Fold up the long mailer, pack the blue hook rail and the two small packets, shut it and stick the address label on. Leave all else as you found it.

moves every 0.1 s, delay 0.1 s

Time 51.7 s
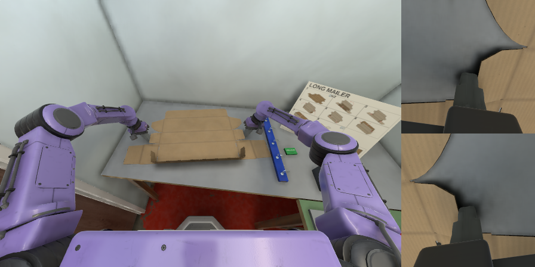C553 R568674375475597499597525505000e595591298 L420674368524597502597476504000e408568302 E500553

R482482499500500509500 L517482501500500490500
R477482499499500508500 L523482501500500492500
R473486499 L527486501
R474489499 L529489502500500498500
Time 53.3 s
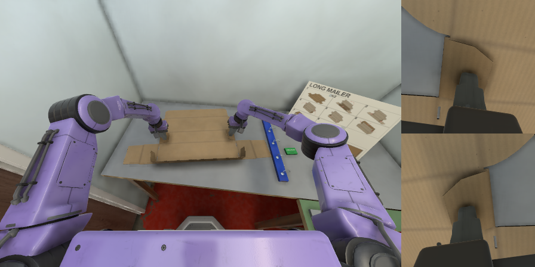C553 R544674373486599499599514505000e585587303 L444674369512599501599488505000e428564306 E500553

R499504500
R501501500500500500500
R505492500500500503500
R511482500500500505500e518497494
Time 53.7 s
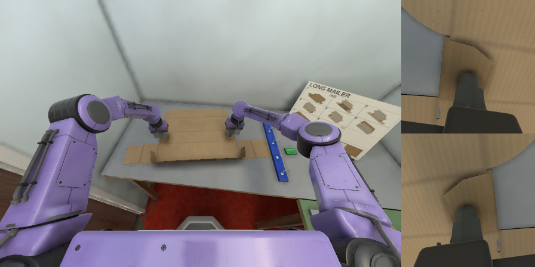C553 R544674373487599500599513505000e584587304 L444674369512599501599488505000e428564306 E500553

R521475501500500503500e521491493
R526475503499500498514e514491495
R523473511495500490507e484488508
R514470519492499484531e456492516
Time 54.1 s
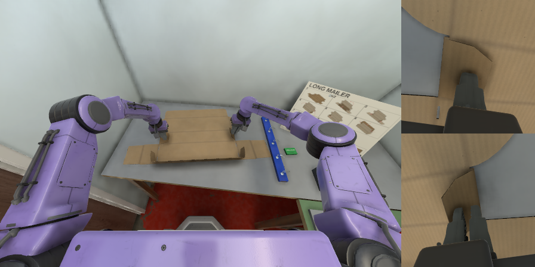C553 R551666375488599498599512504012e588584302 L444675369512599501599488505000e428564307 E500553

R503475517492499486500e452498517
R496486510
R496496502
R499499500500500499500
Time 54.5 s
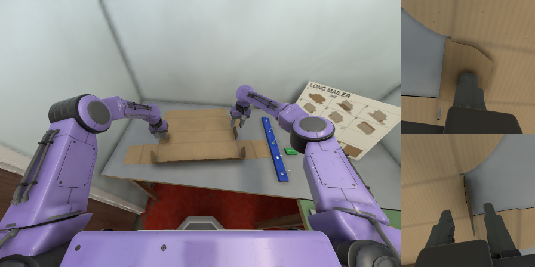C553 R552659379500600491600501505041e577583306 L445675369512599501599487505000e429564306 E500553

hold
hold
hold
hold
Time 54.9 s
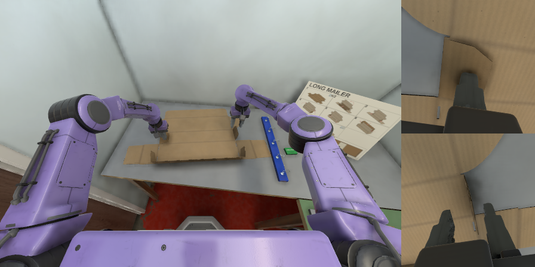C553 R552659379500600491600500505041e576583306 L444674369512599501599488505000e428564306 E500553

hold
hold
hold
hold
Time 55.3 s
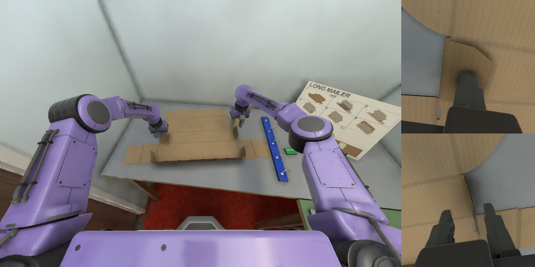C553 R552659379500600491600500505041e576583306 L444674369512599501599488505000e428564306 E500553

R501510498
R501519497
R502524497
R500521498500500500460 L499498500
R500513499 L494489498500500497500
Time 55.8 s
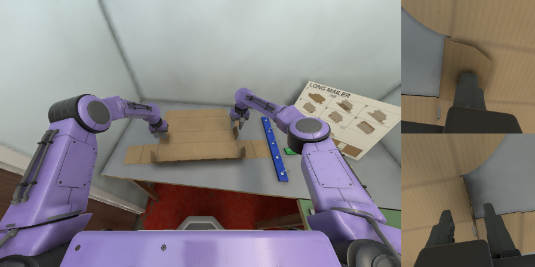C553 R552665378500600491600500505040e575586306 L444674369512599501599488505000e428564306 E500553

L489478497500500496500
L481468497500500504500
R500501499501500500500 L477463498499500514540
R501500499504500500500 L482465496500500516500
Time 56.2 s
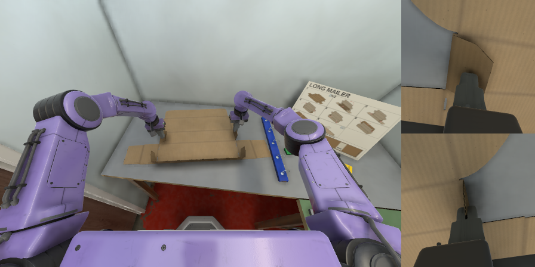C553 R552667378501600491600500505001e575587306 L440667368512599501599488505000e427556304 E500553

R502498498509500500500 L491470494502500511500
R503495495517500500500 L497475492503500504500
R502492491524500501500e557470480 L499478492504500501500
R502490488529500502500e559471474 L499478492504500500500e496476487
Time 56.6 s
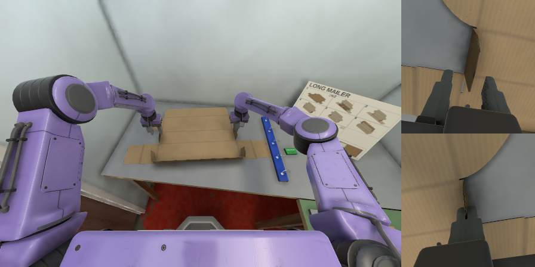C553 R552666377501600503600499505001e587579303 L436657366500600504600500505040e430546300 E500553

R501490485531499502500e553476472 L501479492504500500500e497477487
R501492484532499502500e544482472 L501485494e497485490
R500493483532499502500e538490473 L501494497e500493496
R499495485529499503500 L499508500e500505503
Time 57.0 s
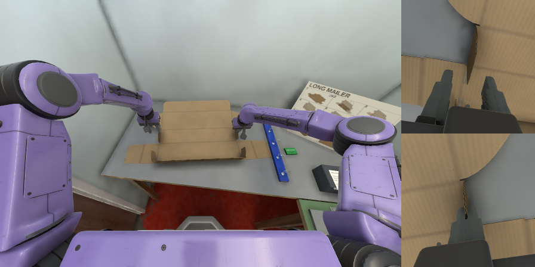C553 R553663373500592539600499504001e603573294 L436650364500600508600499505040e429540297 E500553

R498496487524498502500 L500518502e501511507
R498498492515499502500 L500517502e501511507
Le501506504
hold
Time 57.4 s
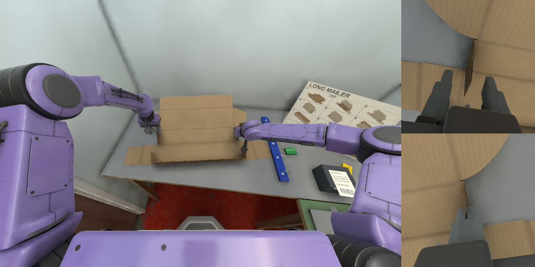C553 R553661368497579561600500505001e609574288 L436655364500600508600499505040e429543299 E500553

R500500500501500500500
L500500500
hold
L500502501
L500512503496500501500
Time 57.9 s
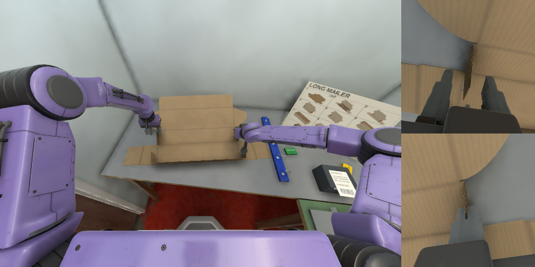C553 R553661368497579561600500505001e609574288 L436655364500600508600499505040e429543299 E500553

L501522505493500501500
L501528504493500500500
R500501501 L501525503496499500500
L500517501
